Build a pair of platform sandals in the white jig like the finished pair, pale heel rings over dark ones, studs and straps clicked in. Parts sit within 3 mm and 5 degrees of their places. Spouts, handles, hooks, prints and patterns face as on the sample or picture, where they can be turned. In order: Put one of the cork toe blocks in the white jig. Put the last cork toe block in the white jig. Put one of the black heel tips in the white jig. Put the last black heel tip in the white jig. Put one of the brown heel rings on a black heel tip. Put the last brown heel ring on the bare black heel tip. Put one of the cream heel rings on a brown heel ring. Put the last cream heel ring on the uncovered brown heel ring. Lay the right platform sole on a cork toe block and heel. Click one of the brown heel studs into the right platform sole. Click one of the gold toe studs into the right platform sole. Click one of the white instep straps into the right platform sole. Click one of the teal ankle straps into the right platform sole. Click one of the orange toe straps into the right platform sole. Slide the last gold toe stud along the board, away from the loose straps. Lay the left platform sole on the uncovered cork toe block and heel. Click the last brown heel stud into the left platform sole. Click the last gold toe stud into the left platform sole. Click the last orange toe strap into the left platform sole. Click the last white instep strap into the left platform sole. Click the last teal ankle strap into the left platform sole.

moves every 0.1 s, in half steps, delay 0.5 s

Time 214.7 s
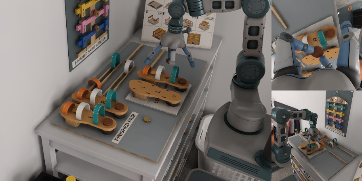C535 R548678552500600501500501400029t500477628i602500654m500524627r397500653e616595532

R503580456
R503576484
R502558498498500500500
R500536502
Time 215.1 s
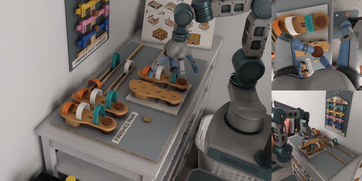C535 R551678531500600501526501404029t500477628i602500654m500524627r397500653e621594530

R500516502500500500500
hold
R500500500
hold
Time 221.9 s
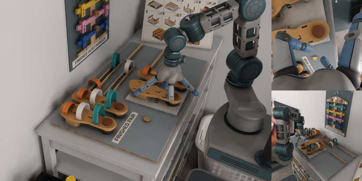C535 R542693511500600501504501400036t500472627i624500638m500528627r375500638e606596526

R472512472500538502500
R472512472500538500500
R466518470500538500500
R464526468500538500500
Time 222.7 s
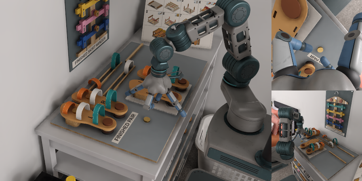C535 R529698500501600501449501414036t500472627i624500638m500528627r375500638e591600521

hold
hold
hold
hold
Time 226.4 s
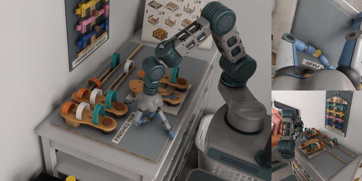C535 R523713494499600501434500425018t500481626i626500636m500519626r373500636e578606515

R500464502500502500500i492500506r508500506
R499442514500504500500t500501500m500499499r505500504
R498426532500510500500i494500504r505500504
R496428562500518500500r502500501
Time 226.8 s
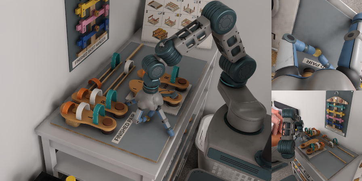C535 R523711494500600500434500425018t500482627i621500641m500519627r380500642e579605516

R493440587500524500500i498500502m500498499r497500498
R492456601500530498500i499500501r497500498
R492468605500532498500i498500501r501500500e516504531
R491484609502530500500i501500499r500500499
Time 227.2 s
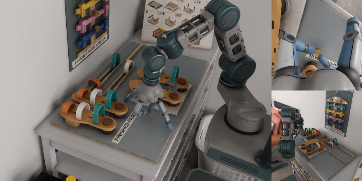C535 R523702496500600500433500426018t500482627i613500647m500519627r387500647e582603518

R492500605502526500500i501500499r500500499
R493528577500518500500r502500501
R495550544500510500500
R499548520r502500502
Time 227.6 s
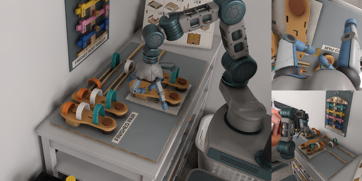C535 R521689517500600500418500443018t500482627i610500649m500519627r386500647e589600526

R498534504
R500516500
hold
hold
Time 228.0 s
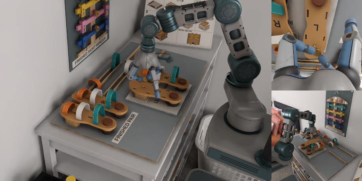C535 R520692534500600499411500455018t500482627i611500649m500519627r388500647e588602531

hold
hold
hold
hold
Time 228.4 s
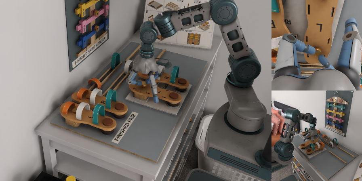C535 R520698535500600500411500455018t500482627i611500649m500519627r389500649e586603532

R500506498
R500510500
R500512500
R500512500
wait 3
R500510500t500502499m500497498
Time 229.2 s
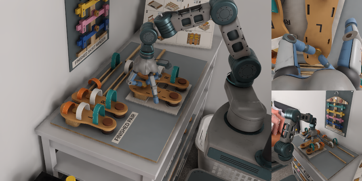C535 R520699535500600500411500455018t500482627i611500649m500519627r389500649e585604532

R500518500i496500502r503500502
R500524500t500503499i493500504m500496498r505500503
R500530500t500503499i493500504m500495498r506500504
Rt500504499i493500504m500494498r506500503
R502528500i494500503r505500503
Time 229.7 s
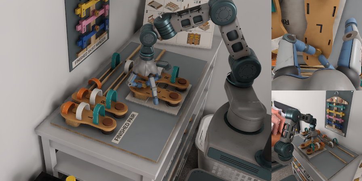C535 R520701535500600500411500455018t500482627i611500649m500519627r389500649e585604532

R502526500i495500503r504500502
Ri496500502r504500502
Rm500493499
Rr503500501
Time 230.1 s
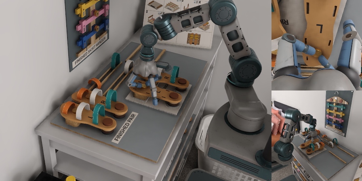C535 R520702535499600500411499455018t500482625i605500652m500519624r393500651e584604532

Rr503500501
hold
hold
R502516500
R502506500
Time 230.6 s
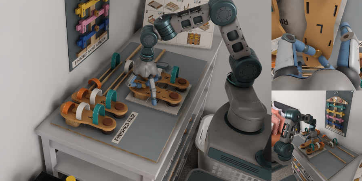C535 R520702535499600500411499455018t500482624i598500656m500519624r401500655e584604532

R502500500
R502494500
R502494500
hold
Rt500503498m500496497
Rt500502498i501500500m500497497r499500500
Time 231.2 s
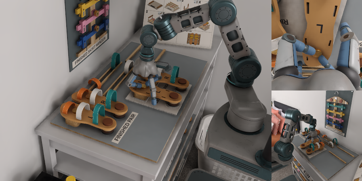C535 R520702535500600500411500455018t500482625i598500656m500519625r403500656e585604532

R500500500i503500499r497500499
Ri504500498r495500498
Ri504500498
Ri504500498r496500498
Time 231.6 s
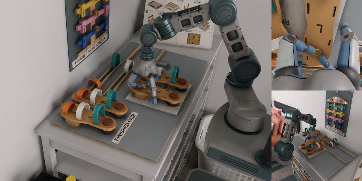C535 R520701535500600500411500455018t500482627i599500655m500519627r401500655e585604532

hold
hold
R500500500
R500502500
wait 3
Rt500501499m500498499
Rt500500501m500499500
Rt500498500m500502500
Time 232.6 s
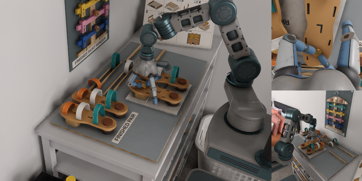C535 R520701535500600500411500455018t500482627i604500653m500519627r396500653e585604532

Rt500495500m500505500
Rt500491500i506500496m500509500r494500497
Ri513500491m500507500r487500492
Ri514500490m500504500r488500491
Ri512500491
Ri509500493r494500495
Ri506500495r494500495
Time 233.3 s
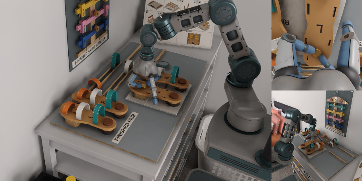C535 R520701535500600500411500455024t500479627i604500653m500522627r396500653e585604532

Rr495500495
Rr495500496
Ri501500499
R500494500
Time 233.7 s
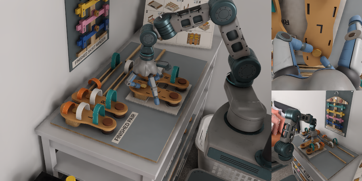C535 R520701535500600500411500455035t500473628i620500641m500527628r382500644e585604532

R500480500
R500462500
R500448500
R500446500
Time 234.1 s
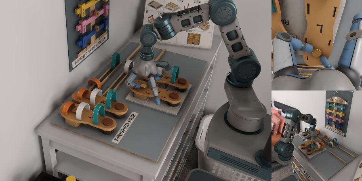C535 R520701535500600500411500455035t500473628i623500639m500527628r377500639e585604532

R500458500
R500474500
hold
hold
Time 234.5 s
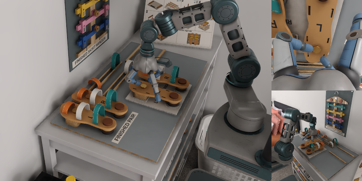C535 R520694535500600500411500455035t500473628i624500638m500527628r376500638e587602532

hold
Rt500498504i499500501m500502504r501500501
Rt500485519i492500507m500515519r508500507
Rt500465529i481500514m500539530r519500514
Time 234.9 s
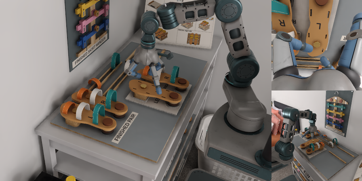C535 R520688535500600500411500455035t500473628i624500638m500527628r376500638e589601531

Rt500447523i474500516m500553525r526500516
Rt500451509i477500513m500546512r523500512
hold
Rm500516498r506500503
hold
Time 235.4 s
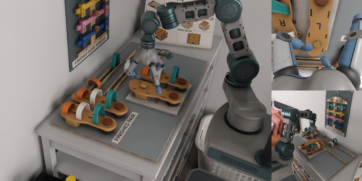C535 R520688535500600500411500455044t500468635i622500640m500531634r378500640e589601531

Rm500504499
Rt500509501i501500498m500499499r500500498
Rt500529507i484500505m500484505r507500502
Rt500529506m500484505r509500503
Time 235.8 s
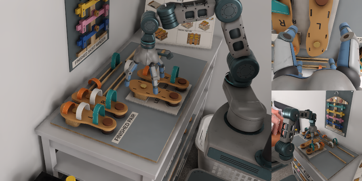C535 R520688535500600500411500455157t500409658i596500656m500586659r404500656e589601531

Rt500529503i483500505m500483505r512500504
Rt500529499i483500503m500483503r508500502
Rt500529497i483500503m500483503r506500501
Rt500525495i483500502m500483502r504500500
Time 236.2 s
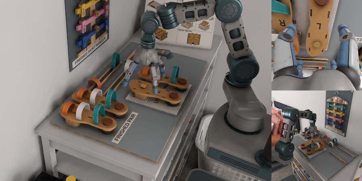C535 R520688535500600500411500455160t500409658i594500657m500593657r406500657e589601531

Rt500515495i484500501m500483501r505500500
Ri488500500m500483500r505500500
Ri491500499m500483499r505500500
Ri493500499m500485498r505500500
